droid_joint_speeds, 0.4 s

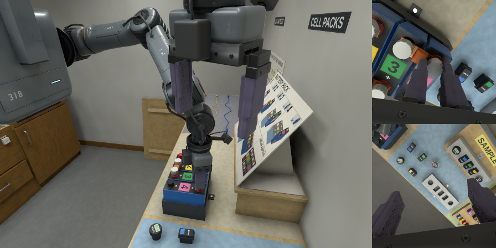R joints 133 12 -137 61 -80 55 -112, 603 -217 452, 2 6 -100, 85 -53 -2, 94. L joints 103 -6 -132 67 -54 28 11, 556 -7 131, -1 0 -100, 39 -92 0, 22. Torso joints 773. Base. Camera 621 -468 563, -19 87 -45, 98 20 -2

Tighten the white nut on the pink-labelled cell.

[0.00, 0.01, 0.01, 0.01, 0.00, -0.01, 0.01, 0.00, 0.00, 0.01, 0.00, 0.02, 0.01, 0.00, -2.24, 0.87, 0.000, 0.000, 0.000, 0.000]
